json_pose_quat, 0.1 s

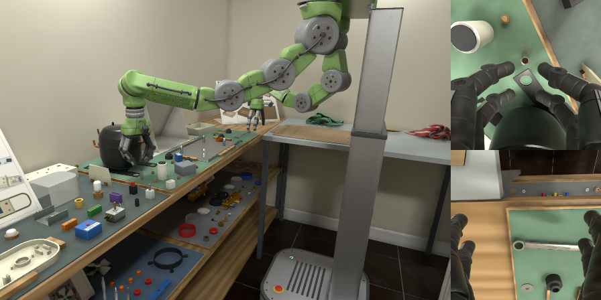R 442 -326 882, 0 0 -100, 0 100 0, 126, tips 18 -74 147, 18 74 147, -18 74 147, -18 -74 147. L 588 481 899, 0 -1 -100, 50 86 0, 25, tips 18 20 147, 18 -21 147, -18 -20 147, -18 20 147. Base. Camera -93 1272 1248, 39 -87 -29, -91 -42 2
{"right": {"position": [0.442, -0.326, 0.882], "rotation": [0.001, 0.000, -1.000, 0.000], "gripper": 0.126, "thumb": [0.018, -0.074, 0.147], "index": [0.018, 0.074, 0.147], "middle": [-0.018, 0.074, 0.147], "ring": [-0.018, -0.074, 0.147]}, "left": {"position": [0.588, 0.481, 0.899], "rotation": [0.002, 0.261, 0.965, -0.002], "gripper": 0.025, "thumb": [0.018, 0.020, 0.147], "index": [0.018, -0.021, 0.147], "middle": [-0.018, -0.020, 0.147], "ring": [-0.018, 0.020, 0.147]}, "base": [0.000, 0.000, 0.000]}

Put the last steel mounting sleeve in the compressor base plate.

{"left": {"position": [0.588, 0.481, 0.894], "index": [0.018, -0.020, 0.147], "middle": [-0.018, -0.021, 0.147]}}
